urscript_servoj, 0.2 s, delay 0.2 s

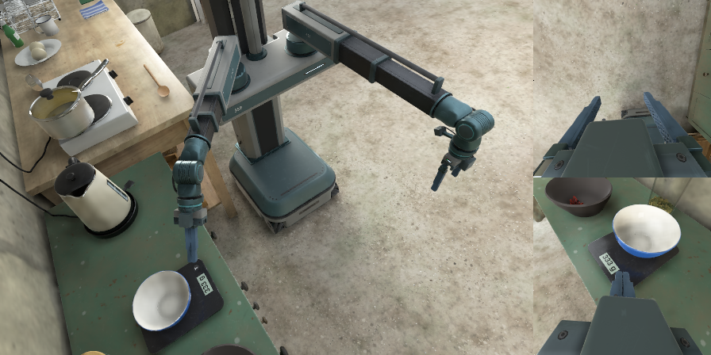R joints 39 60 60 -1 -45 2, 586 -605 70, 55 -45 -71, -64 -77 -1, 0. L joints 0 143 200 0 -90 0, 794 170 0, 0 0 -100, 0 -100 0, 80. Torso joints 549. Camera 1050 -525 878, -56 23 -80, 53 84 -13
servoj([0.6794, 0.060, 0.060, -0.0121, -0.7813, 0.0287]) # right
rq_move(254) # right
servoj([-0.0004, 0.143, 0.200, -0.0008, -1.5716, 0.0001]) # left
rq_move(0) # left
set_torso([0.549])

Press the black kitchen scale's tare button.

servoj([0.6669, 0.033, 0.033, -0.0388, -0.6031, 0.0559]) # right
rq_move(58) # right
